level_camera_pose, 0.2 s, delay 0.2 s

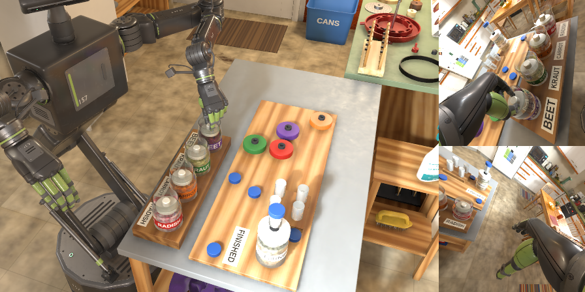R -367 710 632, 0 100 0, 83 0 -56, 96, tips 15 -12 123, 21 106 124, 4 106 125, -13 107 122, -28 104 102. L -34 867 1044, 1 100 0, -43 0 90, 8, tips 15 -30 124, 16 -62 126, 7 -45 64, -10 -42 56, -22 -41 51. Base. Camera 991, 0 68 74, 100 0 0
R408677408500600500583500444096t500500500i500500500m500500500r500500500l500500500 L492717511501600500457500590008t500500500i500500500m500500500r500500500l500500500 B500500500

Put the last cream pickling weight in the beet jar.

L491716511501600500457500590010t500502500i500498500l501501501
